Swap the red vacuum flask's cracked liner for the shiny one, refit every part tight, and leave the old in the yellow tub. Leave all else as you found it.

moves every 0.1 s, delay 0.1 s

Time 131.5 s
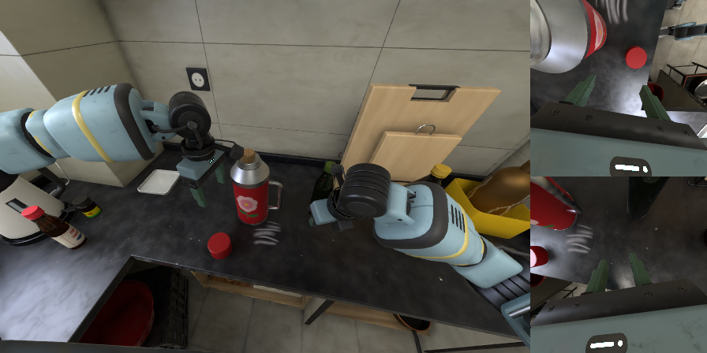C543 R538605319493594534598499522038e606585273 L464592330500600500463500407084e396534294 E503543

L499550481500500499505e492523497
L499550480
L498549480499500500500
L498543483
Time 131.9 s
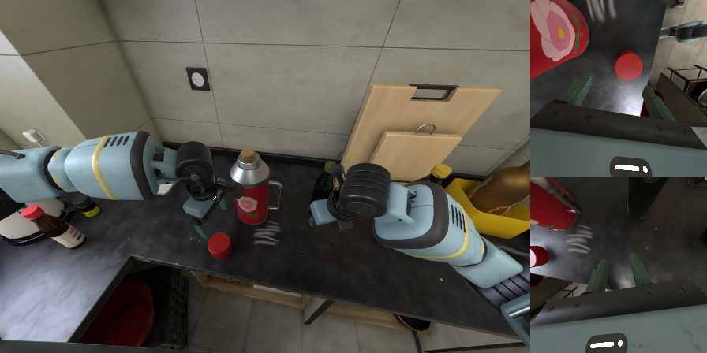C543 R538605319493594534598499522038e606585273 L463614322500600500463500407089e393544293 E503543

L499534487
L499520492
L500508497500500500503
L500501500
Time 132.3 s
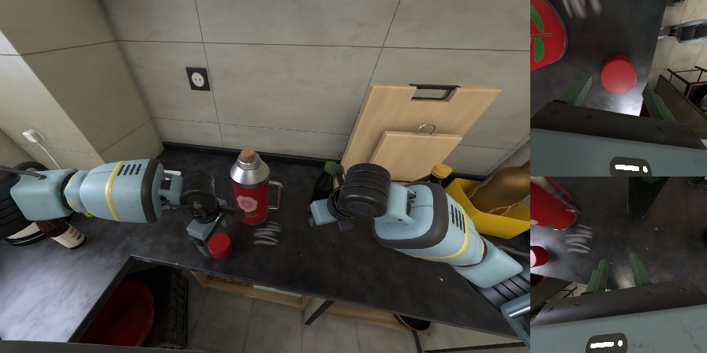C543 R538605319493594534598499522038e606585273 L462627317500600500463500407089e392552292 E503543

hold
hold
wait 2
L501506500
L501512500
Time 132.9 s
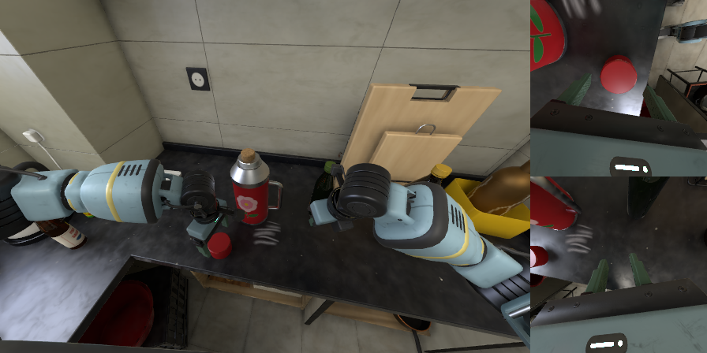C543 R538605319493594534598499522038e606585273 L462628317500600500464500407092e392553292 E503543

L501518499
L501519499
L501520500
L501518500e503506501
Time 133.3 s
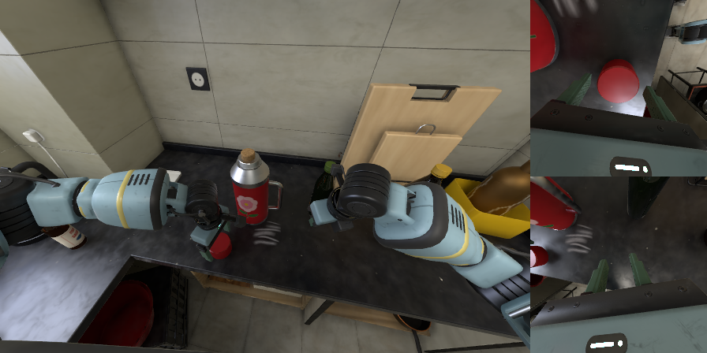C543 R538605319493594534598499522038e606585273 L463636317500600500464499407092e394557293 E503543

L501515500
L500511500
hold
L500502500
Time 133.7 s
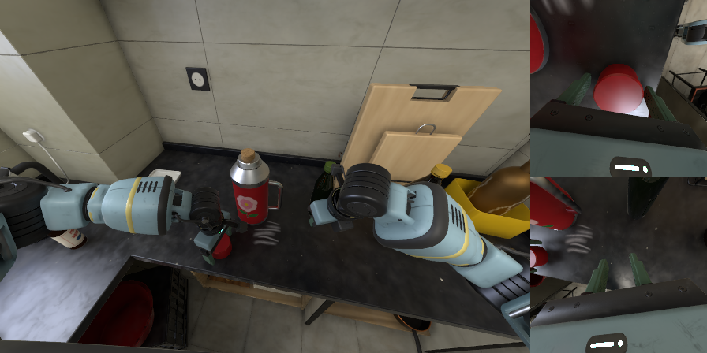C543 R538605319493594534598499522038e606585273 L463641317500600499463499407092e395559293 E503543

hold
L500500500500500500460
L500499500500500500460
L500499500500500500460
L500500500
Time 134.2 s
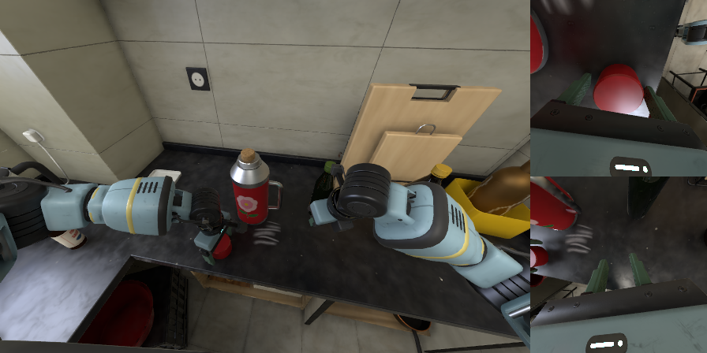C543 R538605319493594534598499522038e606585273 L463641317500600500463500407092e395559293 E503543

hold
hold
L500500500500500500460
L500500500500500500460
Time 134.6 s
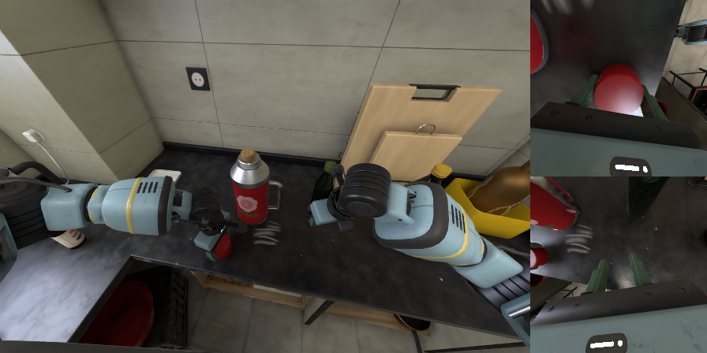C543 R538605319493594534598499522038e606585273 L463641317500600500463500407069e395559293 E503543

L500500500500500500490
L500500500500500500490
L500500500500500500490
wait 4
L500492500
L501483501
L502472503
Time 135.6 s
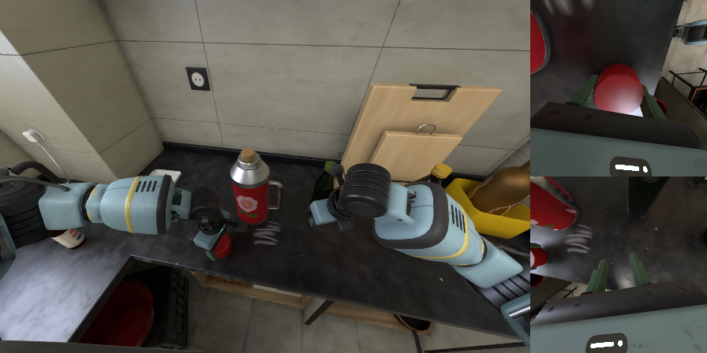C543 R538605319493594534598499522038e606585273 L463637317500600500463500407068e394557293 E503543

L503463505500500500500
L505454507
L506449509e501473503
L506447510e505471504
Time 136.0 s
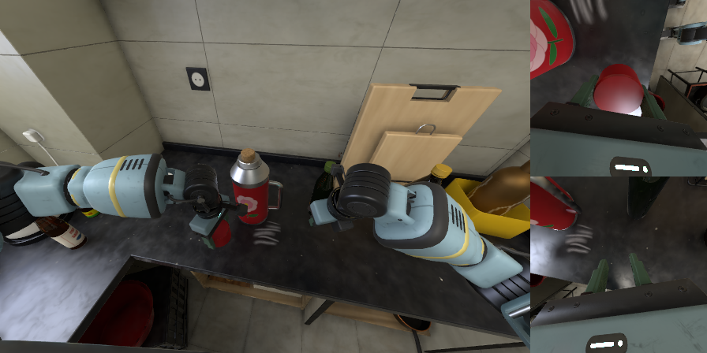C543 R538605319493594534598499522038e606585273 L465621320500600500463500407068e393551293 E503543

L507447510e505473503
L506448509e505476502
L506448510e507476502
L507448510e509475502
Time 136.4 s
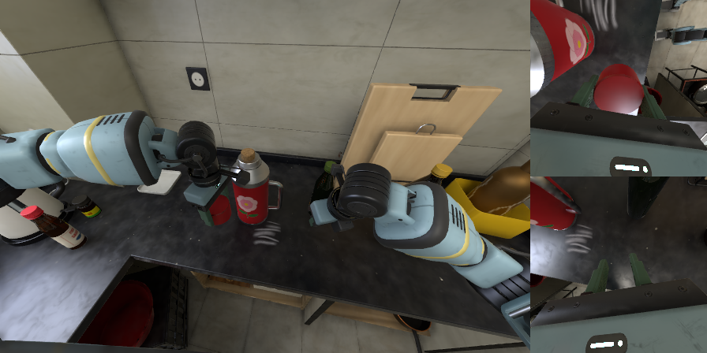C543 R538605319493594534598499522038e606585273 L467598323500600500463500407068e395539294 E503543

L507448510e512473502
L506449510
L508451512
L512461518
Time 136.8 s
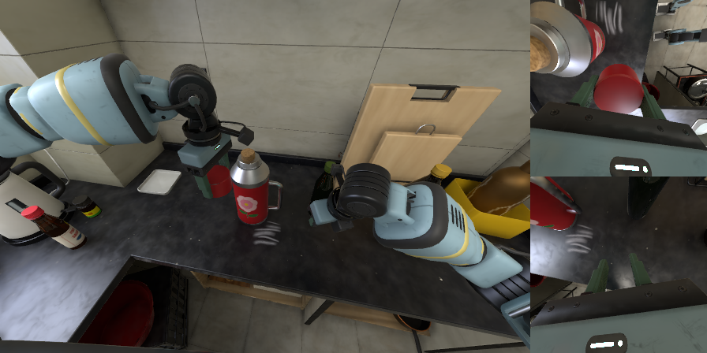C543 R538605319493594534598499522038e606585273 L470575328500600500463500407068e400528295 E503543

L518472526
L524486535
L528496541
L527504539
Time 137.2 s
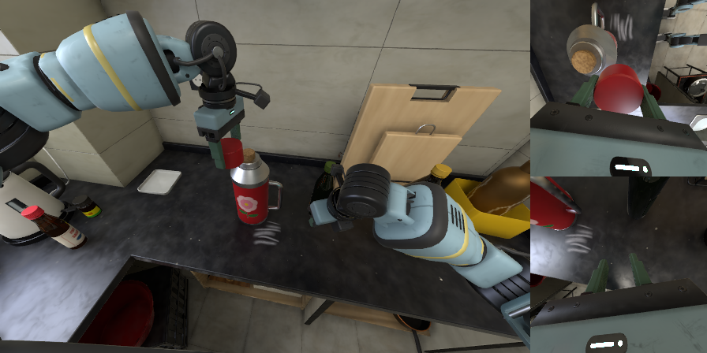C543 R538605319493594534598499522038e606585273 L479565340500600499463499407068e412523299 E503543

L522508532
L513514520
L506519511
L502521505
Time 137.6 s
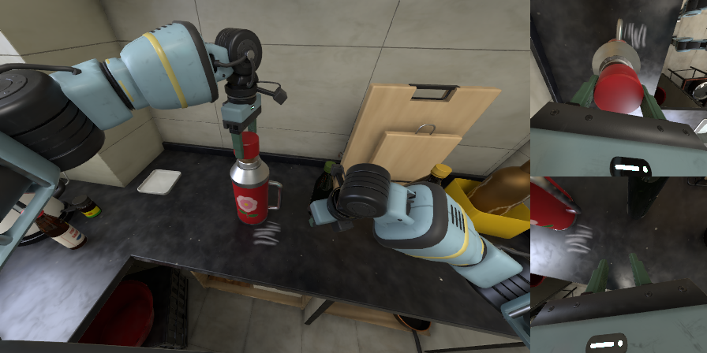C543 R538605319493594534598499522038e606585273 L487569352500600499463499407068e428525302 E503543

L500519501
L500515500501500500500
L499513500
L499511500
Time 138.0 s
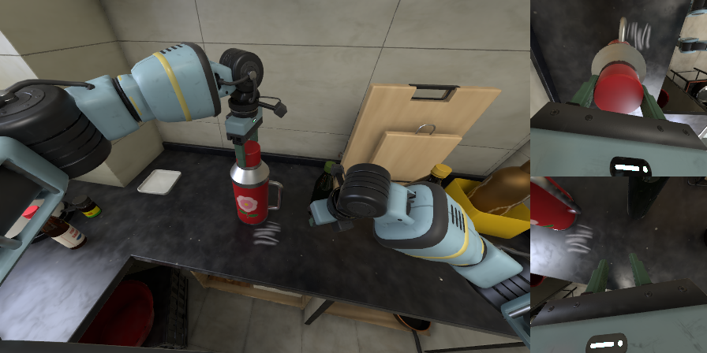C543 R538605319493594534598499522038e606585273 L488577352500600500463500407068e428530303 E503543

L499510500
L499512501
L499514500
L499515500
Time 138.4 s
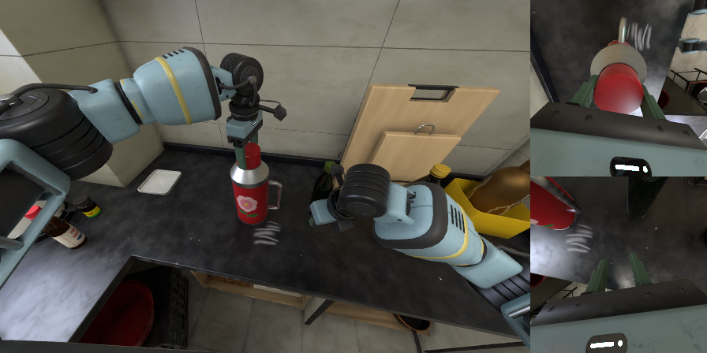C543 R538605319493594534598499522038e606585273 L488577353500600500463500407068e428530304 E503543

hold
hold
L498507500
L498500500
L499499500
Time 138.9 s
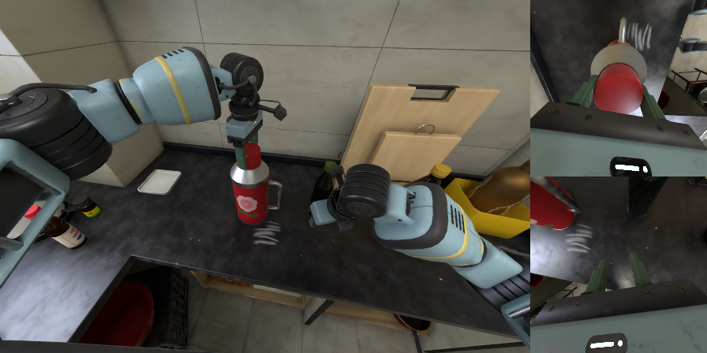C543 R538606319493594534598499522038e606585273 L488577352501600500463500407068e428530303 E503543

hold
L499499500
hold
hold
L499498500
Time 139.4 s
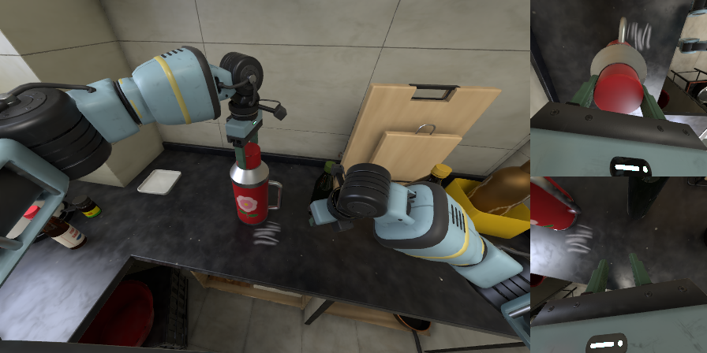C543 R538605319493594534598499522038e606585273 L488577352501600500463500407068e428530303 E503543

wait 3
L500498500
hold
hold
L500500500
hold
hold
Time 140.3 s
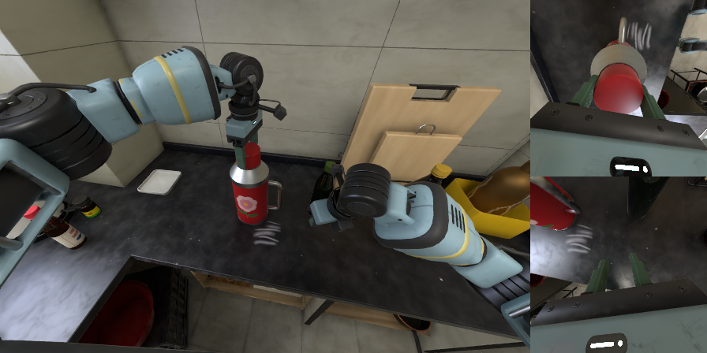C543 R538605319493594534598499522038e606585273 L488577352500600500463500407068e428530303 E503543

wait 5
L500500500500500500521
hold
hold
hold
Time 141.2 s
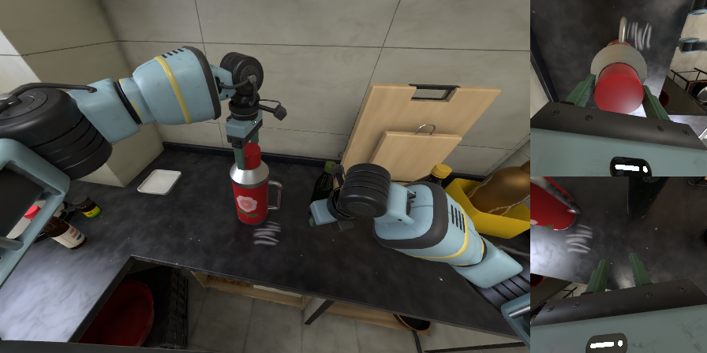C543 R538605319493594534598499522038e606585273 L488577352500600500463500407085e428530303 E503543

L500499500
L500492500
L500485500
L500481500
